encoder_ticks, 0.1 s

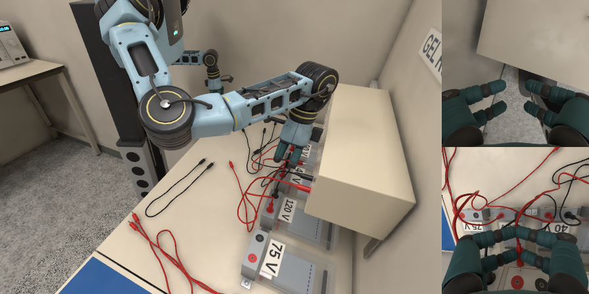R joints 35 52 -37 97 58 -107 -38, 446 -340 183, -12 -10 -99, 40 91 -14, 0, tips 19 -4 110, 19 6 110, -19 15 105, -19 -3 107. L joints -47 4 2 137 4 -82 88, 225 246 57, 14 -1 -99, -6 -100 0, 24, tips 19 20 109, 19 -20 109, -19 -20 109, -19 20 109. Torso joints 884. Base. Camera 312 -768 580, -6 78 -63, 100 7 -2
2446,2634,1625,3153,2709,835,1617,0,19,-4,110,19,6,110,-19,15,105,-19,-3,107,1514,2088,2070,3602,2098,1118,3047,24,19,20,109,19,-20,109,-19,-20,109,-19,20,109,884,0,0,2048

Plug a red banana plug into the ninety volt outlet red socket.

2457,2632,1631,3133,2707,836,1620,0,19,13,91,19,-19,80,-19,-5,88,-19,17,84,1513,2088,2070,3602,2097,1118,3048,24,19,20,109,19,-20,109,-19,-21,109,-19,21,109,884,0,0,2048
